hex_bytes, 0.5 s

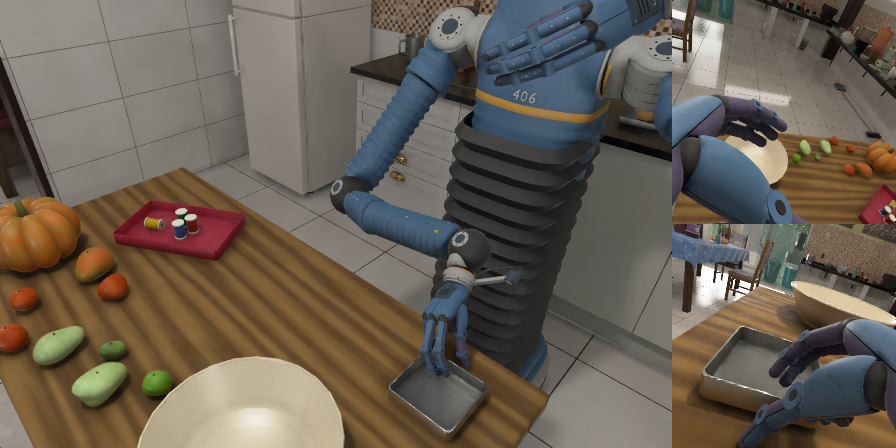R 222 721 600, 7 82 -57, -77 -32 -55, 56, tips 16 4 144, 23 75 143, 6 75 142, -9 31 70. L 229 141 628, -67 48 56, 59 -10 80, 116, tips 15 27 139, 23 -111 142, 6 -111 142, -11 -111 137. Camera 745, 0 55 83, 100 0 0

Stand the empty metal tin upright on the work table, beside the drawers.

8D587E63F8008008008947FA86480F800800800800800800800800800800800800800800800000800800800800800800800800800800800800
